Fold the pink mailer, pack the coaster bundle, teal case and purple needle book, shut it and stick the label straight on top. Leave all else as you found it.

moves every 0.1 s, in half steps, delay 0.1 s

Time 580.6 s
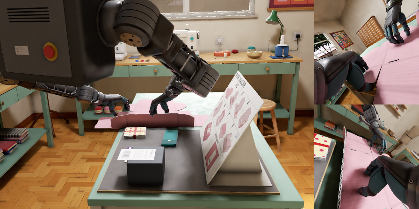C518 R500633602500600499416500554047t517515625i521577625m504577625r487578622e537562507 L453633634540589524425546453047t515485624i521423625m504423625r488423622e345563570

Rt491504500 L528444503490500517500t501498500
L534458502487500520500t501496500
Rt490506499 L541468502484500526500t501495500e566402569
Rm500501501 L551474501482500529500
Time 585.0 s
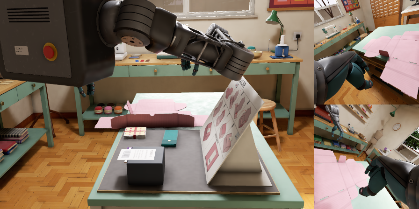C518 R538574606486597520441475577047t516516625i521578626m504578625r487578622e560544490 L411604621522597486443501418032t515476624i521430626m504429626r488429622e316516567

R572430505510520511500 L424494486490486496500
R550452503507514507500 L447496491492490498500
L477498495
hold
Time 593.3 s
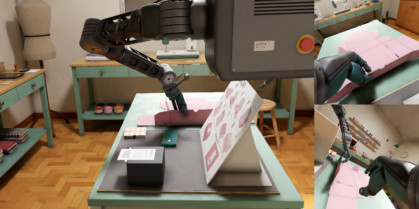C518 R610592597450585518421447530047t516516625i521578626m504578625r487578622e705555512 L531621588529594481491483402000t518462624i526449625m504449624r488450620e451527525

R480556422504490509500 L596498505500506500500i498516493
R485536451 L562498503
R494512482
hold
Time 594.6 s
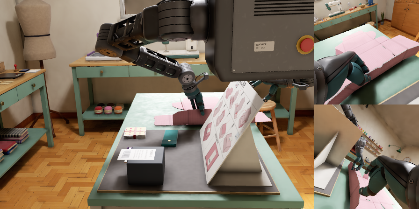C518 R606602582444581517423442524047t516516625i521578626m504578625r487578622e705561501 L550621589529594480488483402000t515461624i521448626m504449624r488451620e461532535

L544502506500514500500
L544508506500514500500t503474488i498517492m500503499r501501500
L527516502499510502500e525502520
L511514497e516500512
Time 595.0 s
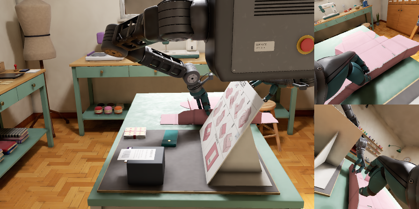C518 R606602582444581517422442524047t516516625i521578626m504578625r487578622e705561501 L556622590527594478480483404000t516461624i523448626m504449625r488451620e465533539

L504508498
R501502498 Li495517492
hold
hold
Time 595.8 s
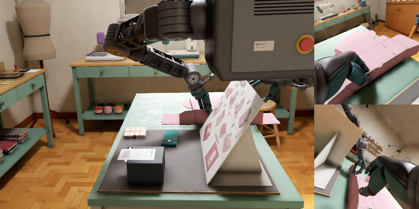C518 R606603582444581517423442524047t516516625i521578626m504578625r487578622e705561501 L557623591527594478479483404000t516461624i522448625m504449625r488451620e467532540

hold
L500514493
hold
L500512493
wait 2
R497536501 Lt501474488m500502499r500502499
R494570506500502500500e471540498 L500514493
R494582510e462544500
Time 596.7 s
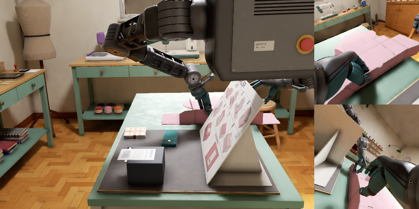C518 R605607583444581517423442524047t516516625i521578626m504578625r487578622e704562501 L557623591527594478479483404000t516461624i522448625m504449625r488451620e467532540

R502566520e465536507
R506538539e469526523
R504514559500500500500e470518541
R493500569t499501499e469514551
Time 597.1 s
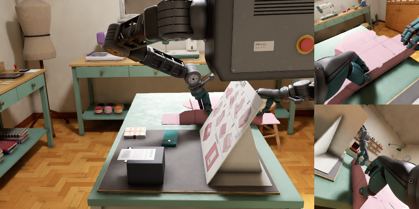C518 R605619589444581518423441525047t516515625i521578626m504578625r487578622e697570502 L557623591527594478479483404000t516461624i522448625m504449625r488452620e467532540

R477498564e463514552
R457498551t497502499e461514549
R441500534e460514541
R432500515t497504500e467512531
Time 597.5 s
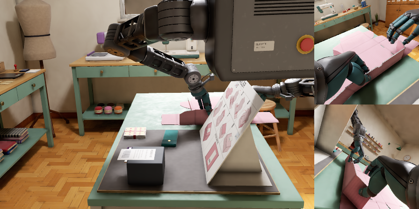C518 R599618601444581518423441525050t516513624i521578626m504578625r487578622e689573513 L557623591527594478479483404000t516461624i522448626m504449624r488452619e467532540

R431500498t498505500e474510519
R437500480t499506500e484508507
R451494472
R485464486
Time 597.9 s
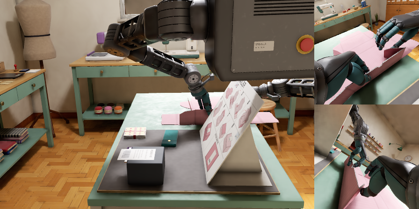C518 R585618600444581518423441525046t513516624i521578626m504578625r487578622e683575517 L557623591527594478479483404000t516461624i522448626m504449624r488452619e467532540

R516434512500502500500t502503500 Lt500474488m501501500r500502499
R544440543499508497500t502502500
R558468562496514495500t502499500
R566490571495516492500t501497500
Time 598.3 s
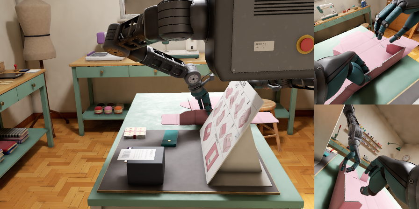C518 R589608605446582520423443528043t514519624i521578626m504578625r487578622e687571520 L557623591527594478479483404000t516461624i522448626m505449625r488452619e467532540

R570496573495518492500e509476527
R569500575495520492500e507476528
R571500576495520492500e501480529
R569502575498518492500e495482527
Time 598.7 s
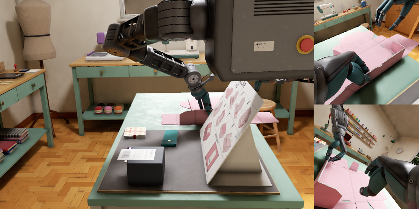C518 R603607621453585523425448540046t515517624i521578626m504578625r487578622e689566525 L557623591527594478479483404000t516461624i522448626m505449625r488452619e467532540

R566508569498518492500
R556528553497514493500
R547550538498510496500
R532574520499506497500
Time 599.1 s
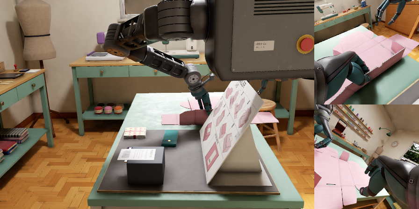C518 R616611635460588526427452549046t515517624i521578626m504578625r487578622e687564530 L557623591527594478479483404000t516461624i522448626m505449625r488452619e467532540

R523590505
R508590498
R499578497
R486556501
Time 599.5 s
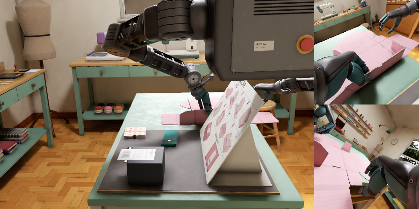C518 R620628637461588527428453550046t515517624i521578626m504578625r487578622e678570531 L557623591527594478479483404000t516461624i522448626m505449625r488452619e467532540

R477540500 Li498518491m500501500r501503498
R467520501
R463502503498500499500e492496509
R467472503494500494500 Li501516493r500501499
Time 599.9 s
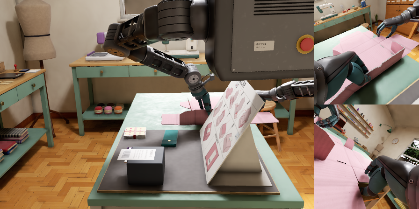C518 R614635637461588527428453550046t515517624i521578626m504578625r487578622e671573532 L558623591527594478479483404000t515461624i519448625m505448625r489453619e467532540

R475448503491500488500
R467444503486500480500
R453452504482500475500 Lt501475489i503515493
R442464507479500473500
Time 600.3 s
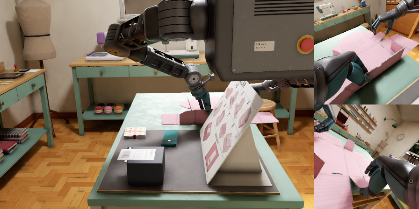C518 R608626638471594520423465553048t514515624i521578626m504578625r487578622e675567537 L558623591527594478478483404000t514461623i517448625m505448626r488452619e467532540

R439476507477500472500t501502500
R432492508477500472500 L497512493
R432502508481502474500t501503500
R433514506487502483500
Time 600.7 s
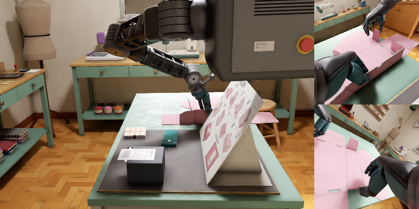C518 R596622639491599506418489556048t515515624i521578626m504578625r487578622e669557549 L558623591527594478479483404000t515460623i518447625m505448626r488452619e467532540

R440522503492500490500 L497514493
R451530500498500499500
R468524499504500505500
R514492497
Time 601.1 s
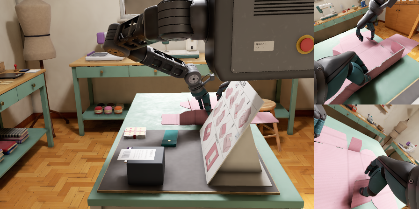C518 R585627639497600502418496557047t515516624i521578626m504578625r487578622e656556554 L558623591527594478478483404000t515460623i518447625m505448626r488452619e467532540

R553452495e565480493
R572424493502500504500 Lt500476489i501517492m500503498
R567420487506500509500t500499500i500501500m500501500r500501500
R568442469512500512500t500498500
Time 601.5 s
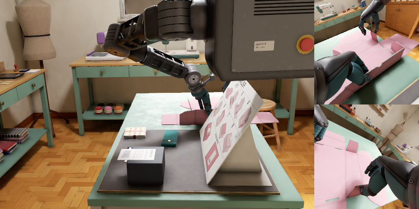C518 R594616639494600505418492557045t515517624i521578626m504578625r487578622e666553553 L557623591527594478479483404000t515460623i520447625m505448625r488452619e467532540

R580468450516500512500
R589488435518498513500
R590494431518498513500
R590496431518500513500
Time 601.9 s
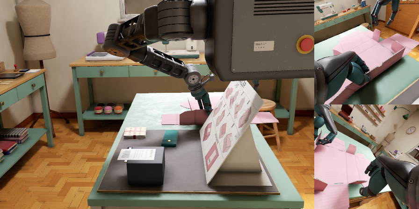C518 R610609629484597516419478555048t515516624i521579626m504579625r487579622e687552540 L557623591526594478479483404000t516461624i522447625m505448625r488452619e467532540

R589500432519500514500
R585512435518500516500
R577524439518500516500
R567538448519500514500
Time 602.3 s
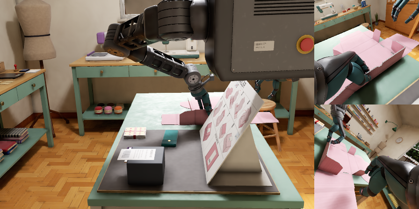C518 R628610616474592529423462551048t515516624i521579626m504579625r487579622e704550521 L557623591526594478479483404000t516461624i522447625m505448625r488452619e467532540

R560548452519502514500e503546415
R556556455521502515500e483564410
R563564452523504516500
R564572450523504516500
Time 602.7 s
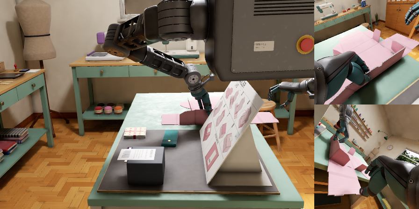C518 R640619608465583542428447545048t515516624i521579626m504579625r487579622e706558503 L557623591526594478479483404000t516461624i522447625m505448625r488452619e467532540

R554584458519504512500
R540590473515502507500e440562475
R524600487e444550508
R514592497e451538526 Lt497476489i497516493m500502500
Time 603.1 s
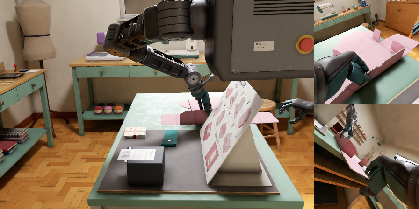C518 R650636601459574553434436539048t515516624i521579626m504579625r487579622e694574489 L557623591526594478479483404000t517461624i522447625m505448625r488452619e467532540

R503556499
R501518498
hold
L497514493
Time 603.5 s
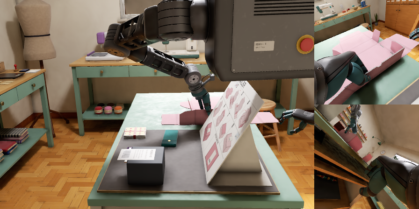C518 R650646601459574553434436539048t515516624i521579626m504579625r487579622e688579492 L558623591527594478478483404000t514460623i517447625m504448626r488452619e467533540

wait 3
Li503517492m500503498
hold
hold
R488532516499496502500
R471560532499492502500
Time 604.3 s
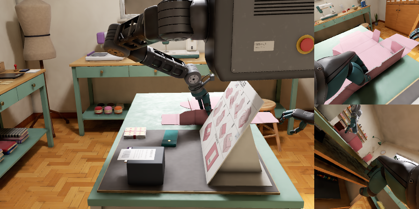C518 R650646601459574553434436539048t515516624i521579626m504579625r487579622e688579492 L558623591527594478479483404000t515460623i518447625m504448625r488452619e467533540

R442548530
R430514511502498501500
R441484497507500507500
R460458496515502514500
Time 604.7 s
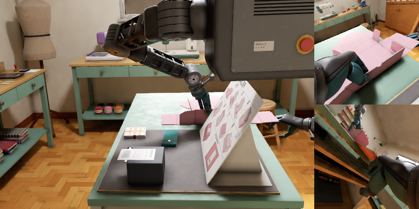C518 R638653605456573552434434536048t515516624i521579626m504579625r487579622e678584501 L558623591526594478479483404000t515460623i519447625m504448625r488452619e467533540

R479442499521504523500
R488434500525504527500e463520477 Li501516493r500501500
R486432501525502527500e454522483
R475434503523500528500e455518493
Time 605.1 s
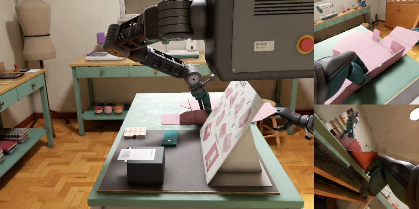C518 R634641606446556563447420526048t515516624i521579626m504578625r487579622e673587496 L558623591527594477479483404000t515461624i519448625m504448625r488452619e467533540

R462444505522498530500e445518506
R449452506521496531500e438518516
R439458507514490530500 Li501514494m500502500
R436458508507482523500 L497510498
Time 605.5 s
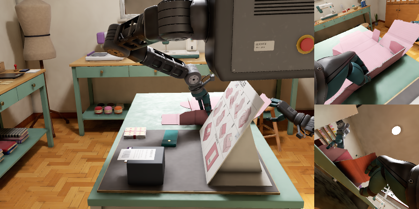C518 R624629606435534568465407513047t515516624i521578626m504578625r487579622e662591496 L558623591527594478479483404000t515462624i519448625m504449625r488452619e467533540

R439456507498476508500
R445458506493470493500 L499512494i499513495m500502499r500501499
R456464506487470483500
R463472507486474477500i500502500
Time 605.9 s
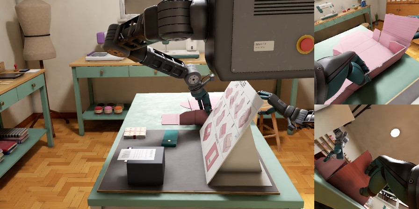C518 R612620607423533554466406509047t515516624i521577625m504579625r487579622e660591501 L557623591526594478479483404000t516462624i522448625m504449625r488452619e467533540

R466478505485478474500
R470482503485478472500e549478528
R475484503486480470500i500502500e550472533
R475488503486480470500i500504500
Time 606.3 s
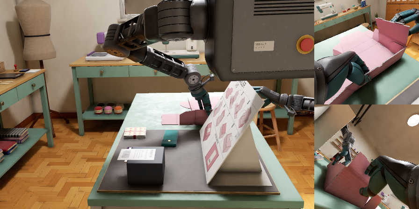C518 R605616608424553537447416511047t515516624i521576625m504579625r487579622e668587506 L557623591527594478479483404000t516461624i522448625m504449625r488452618e467533540

R470492503486482470500
R470496503486482470500i501507501
R473500502485484467500i501507501
R475504503485484467500
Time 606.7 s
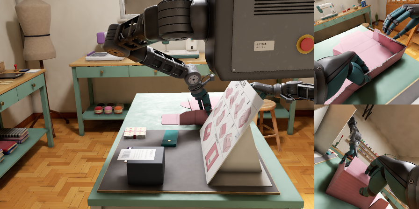C518 R600615608433571522429430511048t515516624i520578625m504579625r487579622e676581514 L557623591527594478479483404000t516461624i522448626m504449625r488452618e467533540

R479506504486486466500i501503500
R479506504488486467500
R482508503488488467500i501500500
R483502501488492467500i500498500
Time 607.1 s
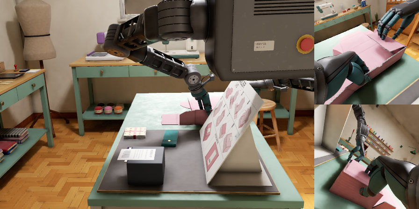C518 R597616609451587508414450508049t515516624i521582625m504578625r487579622e678575524 L557623591527594478479483404000t516461624i522448626m504449625r488452618e467533540

R494462499490502466500i500497500
R502418497492512467500e544448527
R501402494494518468500i499498500e545444526
R491410492494522471500t500493500i499506500m500506500r500506500e527450528 L499514494t497475489i498514494
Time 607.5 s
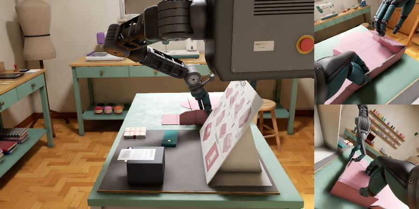C518 R597606608474596504405473514048t515516624i521579625m504579625r487579622e682567532 L557623591527594478479483404000t516461624i522448626m504449625r488452618e467533540

R474436493491526476500t500482500i499521499m500518500r500517500
R462462498491530480500t500477500i500523500m500525500r500523500 L500512493
R442494502493532484500t500481499i500516500r500519499
R429516505496534488500r500511499
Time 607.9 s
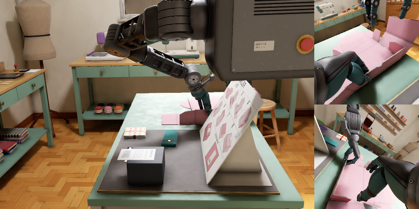C518 R591595608491600503406491533089t515496625i521600625m504599626r487598622e684559538 L557623591527594478479483404000t515461624i520448626m504448625r488452618e467533540

R422534504495534490500i500502499 Lt497475489i500515493r501500500
R430544506495532492500
R453566504496524495500
R478582501499512497500 Lt496475488i496512495
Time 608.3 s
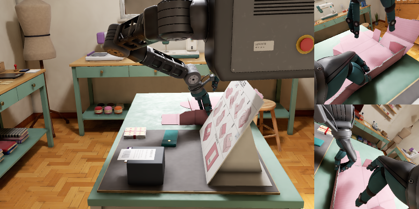C518 R576602609499600500416499554096t515490624i521600626m504604625r487605622e671562543 L557623591526594478479483404000t516462624i524448625m504449625r489452618e467533540

R497560498 L501512494t495474488m500503498r499497502
R499524497500500500500 L501514494
Lt497475488i499515493r499499501
L499512494i500516492
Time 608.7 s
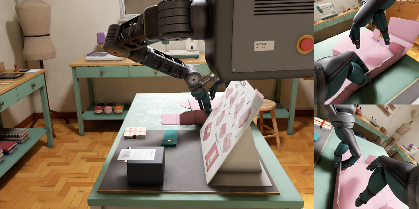C518 R575612609500600500417500556096t515490624i520600626m504604625r487605622e667566542 L558623591527594478479483404000t514461624i520447625m504448625r488449620e467533540

hold
L500512493i497513494
Li493510496
R502514501 L498510496t497476489i494508497m500501500r500502499
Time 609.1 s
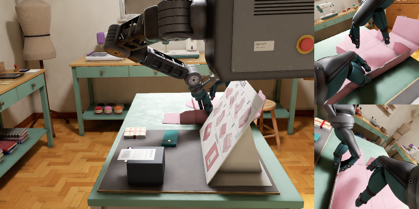C518 R575612609500600500417500556096t515490624i520600626m504604625r487605622e667566542 L558624591527594477479483404000t515462624i525449625m504449624r488450620e467533540

R499552502 Lt497479491r501502499
R499588502 L495512497t498482493i498511496
R497598501500502500500 Lt498483493i499510496
R499584502 Lt499489496i499507498m500501500r500501500
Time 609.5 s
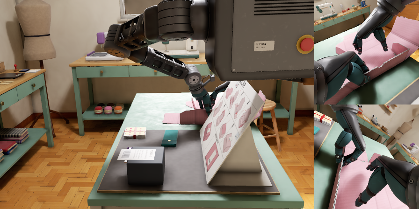C518 R575624609500600500417500556096t515490624i520600626m504604625r487605622e665569540 L558624591527594477478483404000t514461623i521447625m504448625r488449620e467533540

R499564502 L493510496t500497499i500501499
R498546499 Lt500501500i500498500m500498500r499498500
R501542498 L496508495500500500500t500503500i500496500m500496500r500496500
R504550493i501505498 L496504495t500506500i501491500m500490500r500490500
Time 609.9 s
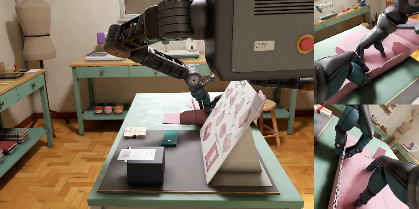C518 R574633611498600502418497557096t515488623i520600626m505600624r487605622e662572538 L558624591526594477478483404002t514463624i521446625m504447625r488449620e467533540

Ri501506498m499507501 L497498498t500519500i500482500m500481500r500480501
Rt499506502i501507498 L499482497t501518500m500484500
R511548486t499508502i501508497m498510502 L499444497t501511500
Rt499509503m497511502 L497414501500502500500t501501500r500496500
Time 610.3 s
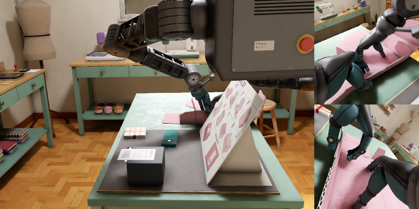C518 R573634611498600502418497557096t516484622i521603625m505597623r487605622e661572538 L558622591527594477478483404036t514480624i522429625m504429625r488430621e467533540

Rt499510503i500503499m497513502 L494420513503510502500e488444504
Rt499512504i500501500m497514503e496504500 L491446523505520503500r500499500e498452508
Ri499500500m497516502 L490472536509530505500
Rt499513504m496517502 L484490544510534506500
